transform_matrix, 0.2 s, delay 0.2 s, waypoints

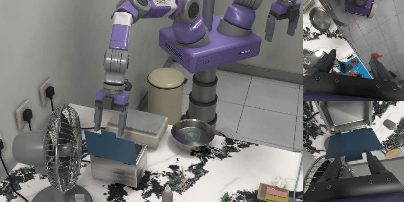R 440 -693 258, 26 -26 -93, 72 69 0, 70. L 430 -11 440, 0 0 -100, 0 100 0, 94. Camera 1452 -1097 1117, -72 40 -57, 47 88 2
right matrix: -0.644 0.721 0.256 0.440 0.672 0.693 -0.261 -0.693 -0.366 0.004 -0.931 0.258; gripper: 0.070
left matrix: -1.000 -0.001 0.000 0.430 -0.001 1.000 0.000 -0.011 0.000 0.000 -1.000 0.440; gripper: 0.094

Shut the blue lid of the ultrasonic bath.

right matrix: -0.642 0.722 0.258 0.444 0.671 0.692 -0.267 -0.697 -0.371 0.001 -0.928 0.255
left matrix: -1.000 0.000 0.001 0.429 0.000 1.000 0.000 -0.011 -0.001 0.000 -1.000 0.441
